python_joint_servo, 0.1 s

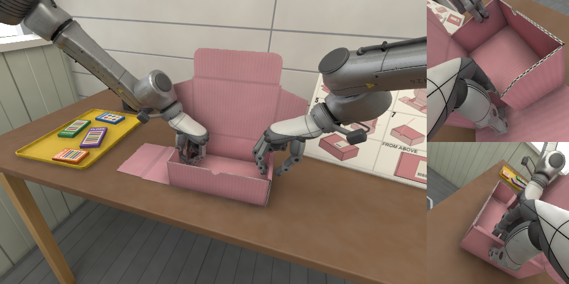R joints 60 61 -79 97 120 -44 -68, 578 -212 75, -1 9 -100, -7 99 9, 16, tips 17 40 132, 26 71 135, 7 72 135, -11 46 60. L joints 75 33 -117 73 -26 17 102, 608 19 4, -1 3 -100, -17 98 3, 0, tips 17 -33 120, 21 -47 120, 7 -48 68, -11 -47 61. Torso joints 801. Base. Camera 122 -235 411, 79 31 -52, 38 -92 3
right.servo_j([1.054, 1.062, -1.381, 1.701, 2.090, -0.773, -1.181])
right.gripper.move(0.016)
right.move_thumb(0.017, 0.040, 0.132)
right.move_index(0.026, 0.071, 0.135)
right.move_middle(0.007, 0.072, 0.135)
right.move_ring(-0.011, 0.046, 0.060)
left.servo_j([1.315, 0.570, -2.049, 1.268, -0.449, 0.293, 1.776])
left.gripper.move(0.000)
left.move_thumb(0.017, -0.033, 0.120)
left.move_index(0.021, -0.047, 0.120)
left.move_middle(0.007, -0.048, 0.068)
left.move_ring(-0.011, -0.047, 0.061)
torso.move(0.801)
base.move(0.000, 0.000, 0.000)

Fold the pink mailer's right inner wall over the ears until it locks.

right.servo_j([1.114, 1.135, -1.387, 1.789, 2.112, -0.735, -1.088])
right.gripper.move(0.044)
right.move_thumb(0.014, 0.021, 0.134)
right.move_index(0.026, 0.083, 0.135)
right.move_middle(0.007, 0.084, 0.135)
right.move_ring(-0.011, 0.045, 0.066)
left.servo_j([1.291, 0.562, -2.036, 1.246, -0.447, 0.295, 1.758])
left.move_thumb(0.019, -0.056, 0.112)
left.move_index(0.025, -0.032, 0.107)
left.move_ring(-0.011, -0.047, 0.060)
torso.move(0.799)
